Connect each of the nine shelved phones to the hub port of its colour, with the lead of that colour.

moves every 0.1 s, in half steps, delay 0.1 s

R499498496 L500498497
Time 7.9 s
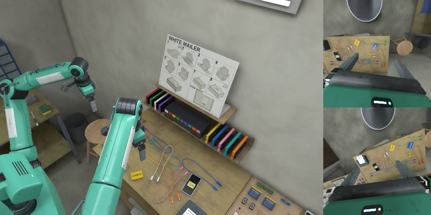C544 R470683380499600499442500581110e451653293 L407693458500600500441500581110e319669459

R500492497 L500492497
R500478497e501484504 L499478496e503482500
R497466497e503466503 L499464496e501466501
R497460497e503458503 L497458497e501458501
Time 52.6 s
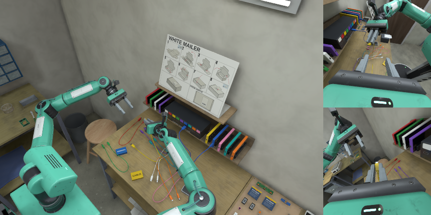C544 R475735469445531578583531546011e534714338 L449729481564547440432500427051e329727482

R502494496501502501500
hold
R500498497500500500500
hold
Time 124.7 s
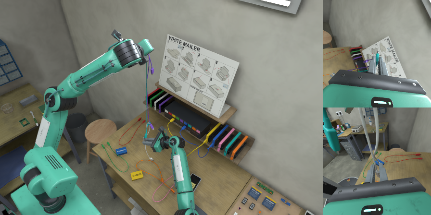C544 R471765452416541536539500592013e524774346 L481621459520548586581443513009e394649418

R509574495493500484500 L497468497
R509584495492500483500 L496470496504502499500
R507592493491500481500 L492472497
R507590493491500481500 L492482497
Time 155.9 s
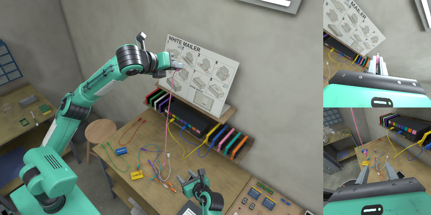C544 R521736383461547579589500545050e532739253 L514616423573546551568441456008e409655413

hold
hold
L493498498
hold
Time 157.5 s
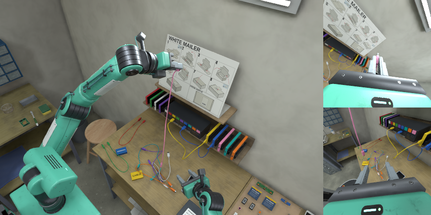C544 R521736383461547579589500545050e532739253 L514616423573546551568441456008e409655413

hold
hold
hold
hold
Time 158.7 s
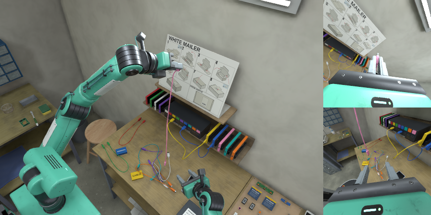C544 R521736383461547579589500545050e532739253 L514616423573546551568441456008e409655413

hold
hold
hold
hold
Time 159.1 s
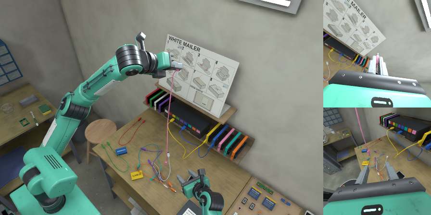C544 R521736383461547579589500545050e532739253 L514616423573546551568441456008e409655413

hold
hold
hold
hold
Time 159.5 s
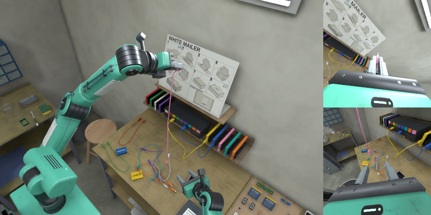C544 R521736383461547579589500545050e532739253 L514616423573546551568441456008e409655413

hold
hold
hold
hold
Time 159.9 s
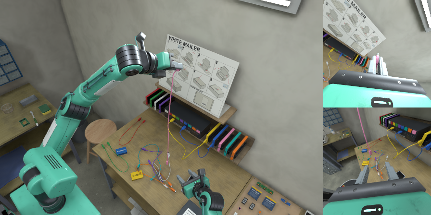C544 R521736383461547579589500545050e532739253 L514616423573546551568441456008e409655413

hold
hold
hold
hold
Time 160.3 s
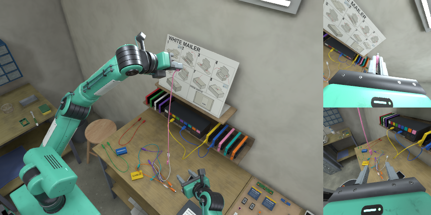C544 R521736383461547579589500545050e532739253 L514616423573546551568441456008e409655413

hold
hold
hold
hold
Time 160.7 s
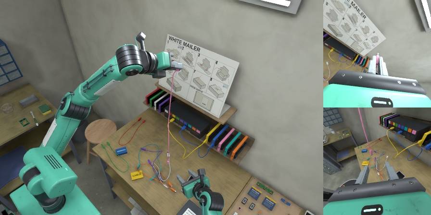C544 R521736383461547579589500545050e532739253 L514616423573546551568441456008e409655413

hold
hold
hold
hold
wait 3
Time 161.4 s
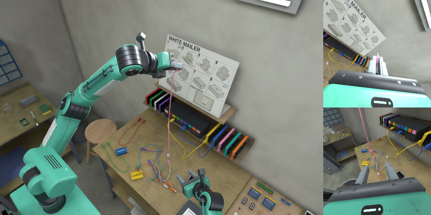C544 R521736383461547579589500545050e532739253 L514616423573546551568441456008e409655413

R487500510500500500489 L490498501500494500500
R477506522501502501500 L487498504500488500500
R461512540501506504500 L486498505500484500500
R448516552501508504500 L484500504500484500500
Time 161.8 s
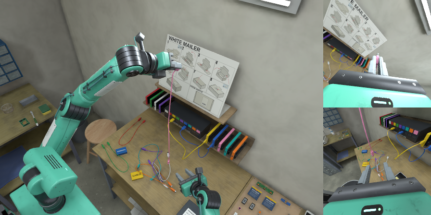C544 R518737387461546580590501543039e533740254 L513616423569546555571441461008e409654412

R445516558503508503500 L487500501500490500500
R447514558503506503500
R458512551500504503500e518506554
R469510543e516504546
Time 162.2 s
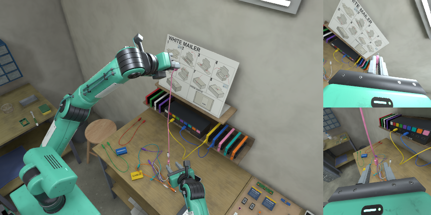C544 R507741399464545582592503539039e538743265 L512616424566546560573441465008e410654409

R479506531501502501500e509504536
R490504518
R494500508
hold
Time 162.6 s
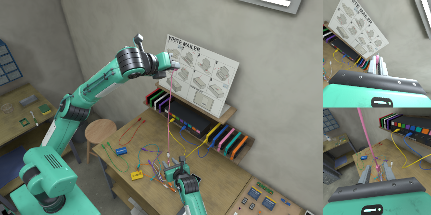C544 R504743406465544583593504537039e540744273 L512616423566546560573441465008e410654410

R497498500
hold
R497498500500502500500
R499498499499512499500
R499498499499522499500
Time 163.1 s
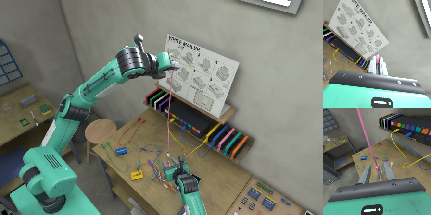C544 R504743406467544583593504536039e540744273 L512616424566546560573441465008e410654410

R499498499500530500500
R500498500500532500461
R497498500500520500500
R497498500500508500500
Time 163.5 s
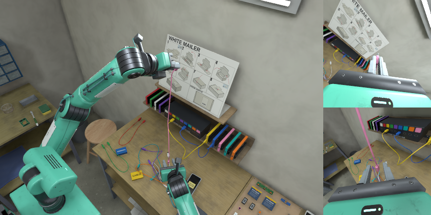C544 R505743406485545588599503515025e540742272 L512616423566546560573441465008e410654410

hold
hold
hold
hold
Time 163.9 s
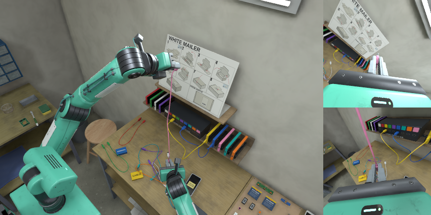C544 R505743406487545589599504513007e540742272 L512616423566546560573441465008e410654410

hold
hold
hold
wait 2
R500498500497498497500 L497506500
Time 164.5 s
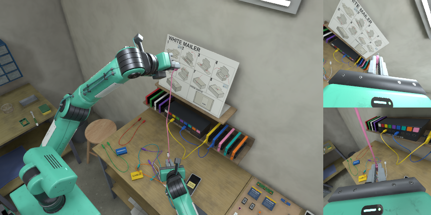C544 R505743406487545589599503513007e540742272 L512616424566546560573441465008e410654410

R503500500497494494500 L499516501499500496500e494504522
R507500502496488487500 L501532504496502493500e487508545
R511500503495484480500 L503546506493504493500
R515502505492480477500 L504558507492504491500
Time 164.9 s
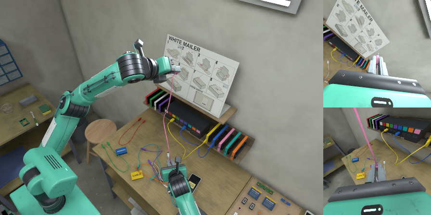C544 R507743406484548586598497520007e540741272 L513621424568545558570438466008e407654415

R518504502492478474500 L505564506493506490500
R520504501494476473500 L505568506493506490500
R520502503494476473500 L505568506490504490500
R520502503491476473500 L507566504490504490500e493532554
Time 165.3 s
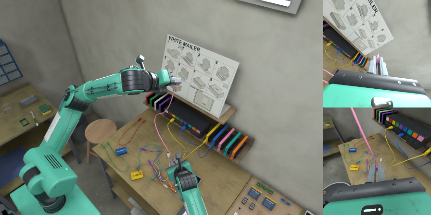C544 R512745406479556580591480537007e541740275 L515636425573542553564431467008e405661432

R521502502491476473500 L507566504492504488500
R520502501492476474500 L505566506492504488500
R520504501491474473500 L507566507492506488500
R521504502492474471500 L507566507490506490500
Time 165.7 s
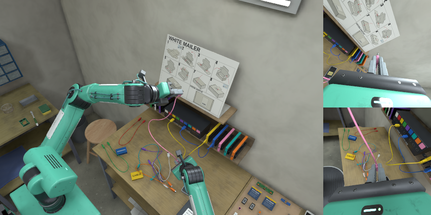C544 R517746407477565572576466555007e542739280 L517651427578539549556423470008e403668443

R523502503492476471500e505486526 L505568506490504490500
R521502502491476473500 L505566506493504490500
R521502502492476474500 L505564506493504490500
R521502502494476473500 L507566507492504488500e498542532
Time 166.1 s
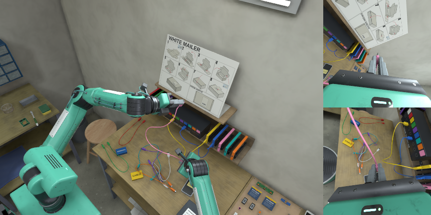C544 R522747407478575563555456571007e543736285 L519667428583535544549417473008e402678453

R523502501492476471500 L507566507492504488500
R523502501491476473500 L507564504492504488500
R524502502491476473500 L505564506492504488500
R524502502491476473500 L507566507492504488500
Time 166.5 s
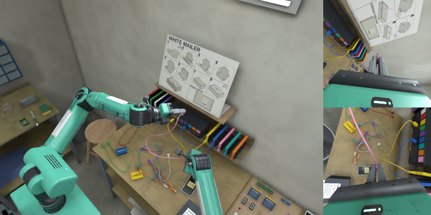C544 R528748407483582554531452582007e544735290 L522682429587530539540411477008e401688460

R523502503492476474500 L508566506492506488500
R524502502494476473500 L505566506493504490500
R524500502492476471500 L505566506493504490500
R524500502491476473500 L507564504492504488500e501558521
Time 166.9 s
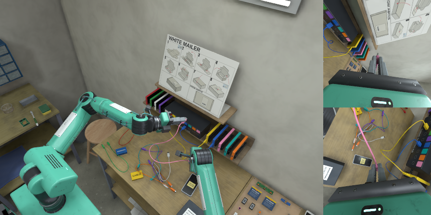C544 R534748408491588547505453588007e544732295 L524697431591524535532407481008e401700467

R524500502491476473500 L507564507492504488500e499560520
R524500502494476473500 L505564506492504488500e498564518
R524500502494476473500 L505566506492504488500e501572516
R524500502491476473500 L505564506493504487500e501572513
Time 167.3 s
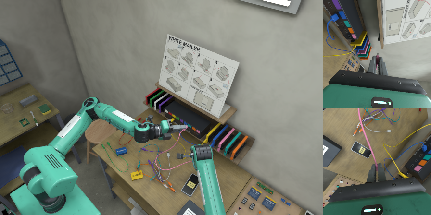C544 R540749408501591540479461589007e544730299 L526712432594518530523404486008e401713471

R525500504491474473500 L507564507493504487500e497568511
R525500504492474471500 L507566507492506488500
R525498504494476473500 L507566507492506488500
R524498502492476474500 L505564506492504488500
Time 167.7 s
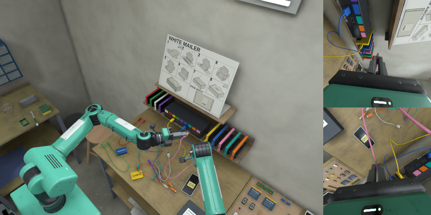C544 R546749409513593536454473585007e544728301 L528727434596511526514401491008e401728474

R524500502491476473500 L505564506492504488500
R525498504492476471500 L507562507492504488500
R525498506492476474500 L508560509493504490500
R528498512494480479500 L512552513495502491500e493560493
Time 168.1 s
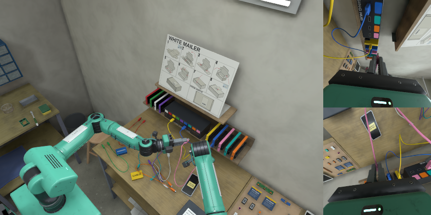C544 R553750410525591533435490576007e544726303 L530742435597505523505400497008e399746474

R529496519495486483500 L518540519495502491500e497546491
R532498528497492489500 L526522528497502494500e502526493
R533498535500496494500 L530508535e512508492
R533498535500498497500 L532502536499500499500e513498493
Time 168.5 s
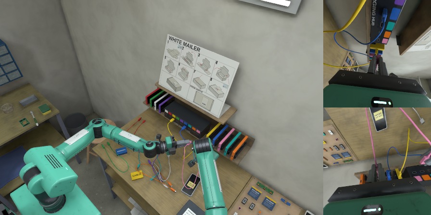C544 R560750415531589533428500569007e544725307 L536750440598500521500400500008e399756472

R529498533 L529498533
R519496526 L520496527
R512496516 L511496517
R504496507 L504496507
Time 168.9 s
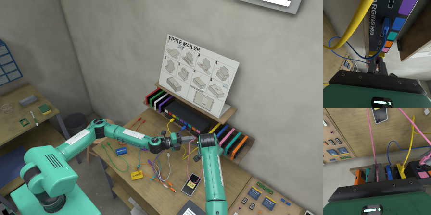C544 R566750422531589533427500569007e543725314 L542751447598500521500400500008e401755471

hold
R497498500
hold
hold
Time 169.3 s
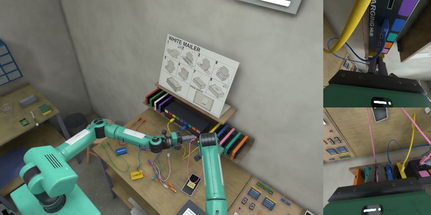C544 R567750422532589533427500569007e543725315 L542750448598500521500400500008e402755470

hold
hold
L500498500
hold
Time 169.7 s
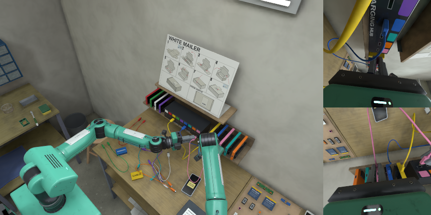C544 R567750422532589533427500569007e543725315 L542750448598500521500400500008e402755470

L497496500
hold
hold
L501500510
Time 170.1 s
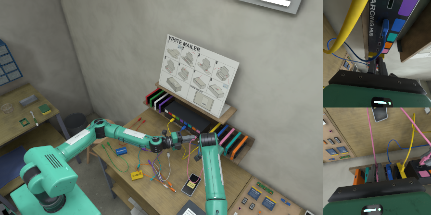C544 R567750422532589533427500569007e543725315 L543750448598500521500400500008e402755470

L504500518
L507500516
L505498509
L504496502
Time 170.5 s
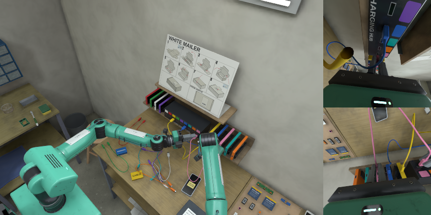C544 R567750422532589533427500569007e543725315 L544751451598500521500400500008e402755470

L503498497
L504498496
L506498495
hold
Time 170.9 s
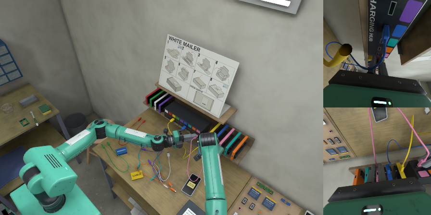C544 R567749423532589533427500569007e543725315 L545751451598500522500400500008e403755470

hold
L506496500
L507498507
L512498516
L519498523
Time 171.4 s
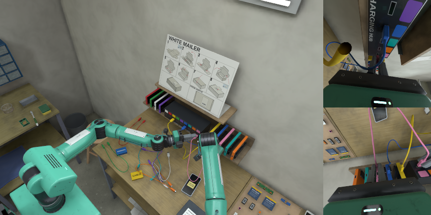C544 R567749422532589533427500569007e543725315 L545751451598500521500400500008e403755470

L522498523
L512496510
L508496509
L507498507
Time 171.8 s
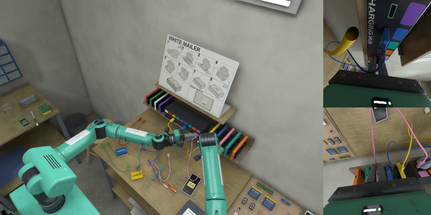C544 R567749422532589533427500569007e543725315 L546751452598500520500400500008e404754469

hold
hold
L507498507
hold
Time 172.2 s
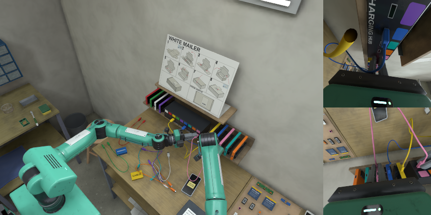C544 R567749422532589533427500569007e543725315 L546751452598500520500400500008e404754469

hold
hold
hold
hold
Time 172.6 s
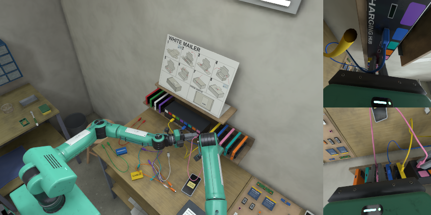C544 R567749422532589533427500569007e543725315 L546751452598500520500400500008e404755469

hold
R500498500
R510496505
R517492512
R515494513
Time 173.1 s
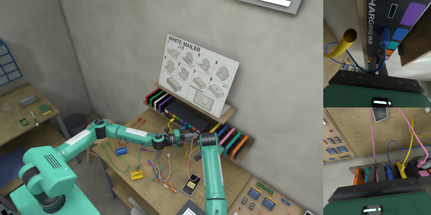C544 R568749423532589533427500569007e543725315 L546751452598500520500400500008e404755469

R510498510
R504502504
R503506503
R503510503
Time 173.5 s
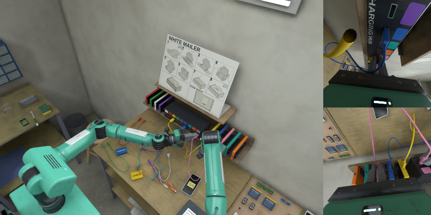C544 R570749424531589533427500569007e542724318 L546751452598500520500400500008e404755469

R503514503
hold
hold
R504508504
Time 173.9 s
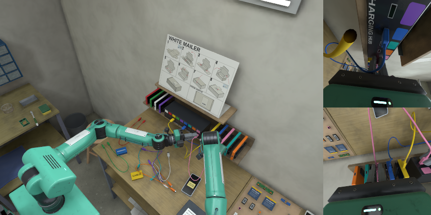C544 R570749424532588534427500569007e542725317 L546751452598500520500400500008e404754469

R507504507
R511502514
R516502520
R519504520
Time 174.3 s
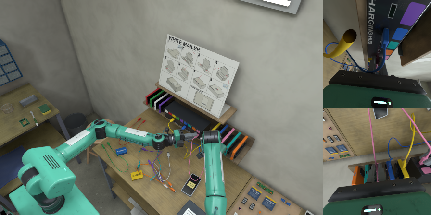C544 R570749424531590532427500569007e542724319 L546751452598500521500400500008e404755469

hold
R510504510
R507504507
hold
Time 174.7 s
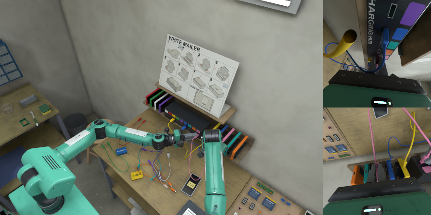C544 R571749425531590532427500569007e542724320 L546751452598500521500400500008e404754469

hold
R499500501500500500500 L499500501500500500500
hold
hold
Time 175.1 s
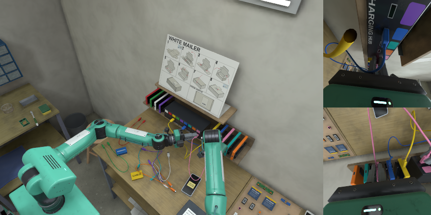C544 R571749425531590532427500569007e542724319 L546751452598500520500400500008e404754469

hold
R497498500 L497498500
hold
hold
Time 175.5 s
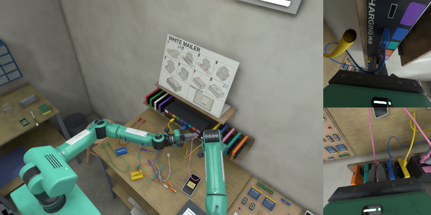C544 R571749425531590532427500569007e542724319 L546751452598500520500400500008e403754470

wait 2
R499500501500500500510 L499498501500500500510
R504502504501500499508 L501498504500500500508
R505504506 L504498504
R501502504501500499500
